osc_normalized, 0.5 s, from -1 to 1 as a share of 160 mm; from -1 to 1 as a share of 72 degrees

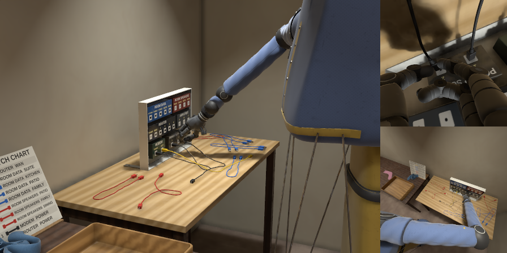R 650 -871 903, 65 -19 -74, 57 75 32, 0, tips 0 -30 165, 15 -3 168, -15 -25 119. Base. Camera 290 1586 1573, 12 -96 -23, -99 -13 0

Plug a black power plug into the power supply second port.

[0.021, -0.005, -0.005, 0.001, 0.001, 0.007, 1.00, 0.000, 0.000, 0.000, 0.000, 0.000, 0.000, 0.000, 0.000, 0.000, 0.000, 0.000, 0.000]
